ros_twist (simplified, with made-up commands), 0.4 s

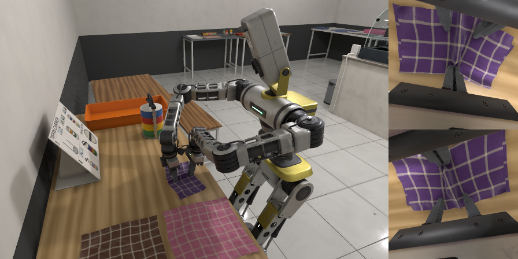R 454 -102 23, -8 0 -100, -4 100 0, 45. L 366 -107 16, 19 1 -98, 3 -100 0, 3. Base. Camera 673 785 760, -30 -83 -48, -94 34 0

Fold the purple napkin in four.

right_twist: {linear: {x: -0.001, y: 0.002, z: -0.016}, angular: {x: 0.00, y: -0.01, z: 0.00}}
right_gripper: {position: 0.036}
left_twist: {linear: {x: 0.000, y: 0.000, z: 0.000}, angular: {x: 0.00, y: 0.00, z: 0.00}}
left_gripper: {position: 0.005}
cmd_vel: {linear: {x: 0.000, y: 0.000}, angular: {z: 0.000}}
